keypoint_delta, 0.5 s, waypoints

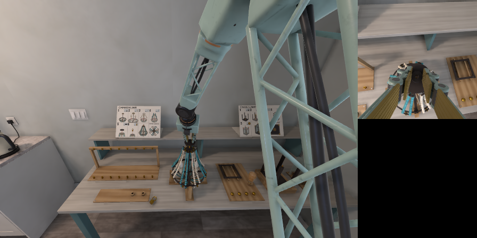R 77 479 696, 12 87 48, 97 0 -24, 27. Base. Camera 907, 0 42 91, 100 0 0

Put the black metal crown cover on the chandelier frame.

R500507500507499499493500502 B500500500
